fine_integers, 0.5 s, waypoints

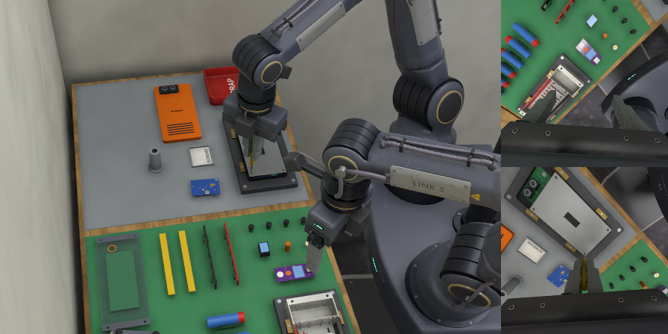R 420 -88 91, 0 0 -100, -84 55 1, 7. L 310 180 156, 0 0 -100, -68 -73 0, 88. Base. Camera 512 827 1069, -7 -67 -74, -100 5 4
42028,-8803,9125,14953,-27592,-70,715,31038,18034,15580,-29216,11515,-15,8800,0,0,0

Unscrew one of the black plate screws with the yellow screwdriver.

42035,-8838,8679,25100,-18912,32,445,31030,17991,15588,-29218,11516,-12,8800,3,4,0
